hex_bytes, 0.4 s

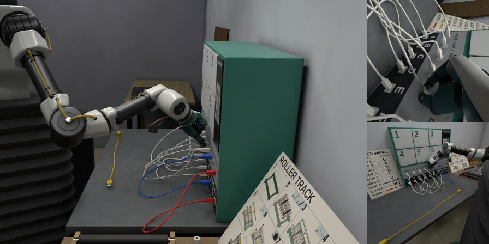R 79 423 1192, 65 76 4, -9 3 100, 0, tips 18 38 124, 16 59 126, 7 45 63, -10 43 56, -22 42 51. Base. Camera 1386, 1 28 96, 100 -2 0

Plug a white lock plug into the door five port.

84A8147D37FE818880FFF7DF7828517D387D8668008008008008008008008008008047FE802
